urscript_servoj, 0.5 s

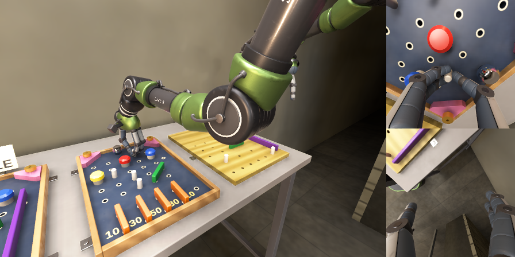R joints -14 74 2 10 -115 15, 685 -52 185, 0 0 -100, 100 0 0, 126, tips 0 -75 146, 12 74 147, -12 74 147. L joints 43 15 82 -13 -62 -157, 464 600 23, -1 -4 -100, 46 89 -5, 1, tips 0 9 145, 12 -8 146, -12 -10 146. Torso joints 723. Base. Camera -129 412 336, 93 -5 -36, -5 -100 0
servoj([-0.2450, 1.2844, 0.0423, 0.1718, -2.0044, 0.2627]) # right
rq_move(0) # right
set_thumb([0.000, -0.075, 0.146]) # right
set_index([0.012, 0.074, 0.147]) # right
set_middle([-0.012, 0.074, 0.147]) # right
servoj([0.7455, 0.2636, 1.4273, -0.2275, -1.0734, -2.7484]) # left
rq_move(253) # left
set_thumb([0.000, 0.009, 0.145]) # left
set_index([0.012, -0.008, 0.146]) # left
set_middle([-0.012, -0.010, 0.146]) # left
set_torso([0.723])
set_base([0.000, 0.000, 0.0000])

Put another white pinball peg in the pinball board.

servoj([-0.2447, 1.2835, 0.0436, 0.1717, -2.0050, 0.2623]) # right
servoj([0.7442, 0.2611, 1.4334, -0.2279, -1.0774, -2.7478]) # left
rq_move(216) # left
set_thumb([0.000, 0.019, 0.146]) # left
set_index([0.012, -0.019, 0.146]) # left
set_middle([-0.012, -0.019, 0.147]) # left
set_base([0.000, 0.000, -0.0001])
